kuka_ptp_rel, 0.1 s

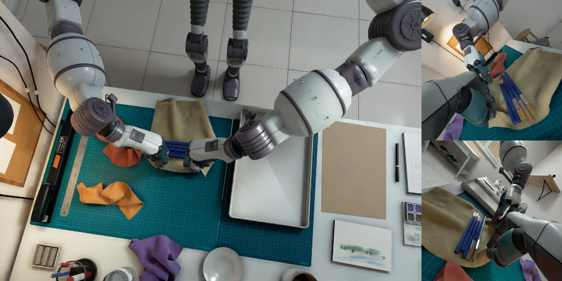R joints 47 35 -41 87 81 -58 -69, 712 -123 59, 25 14 -96, 7 98 16, 0, tips 22 51 151, 29 70 154, 6 68 153. L joints 75 38 -85 87 94 -33 -56, 712 22 64, 24 -13 -96, -6 99 -15, 0, tips 21 -51 151, 29 -64 154, 6 -66 153. Torso joints 530. Base. Camera 924 78 1038, -29 -3 -96, -14 99 1

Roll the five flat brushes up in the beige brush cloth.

R: PTP_REL {A1 -0.80, A2 0.51, A3 0.21, A4 1.25, A5 -0.64, A6 1.01, A7 -0.15}
R: GRIP(0.3)
L: PTP_REL {A1 -0.05, A2 0.63, A3 -0.41, A4 1.39, A5 -2.21, A6 1.22, A7 1.37}
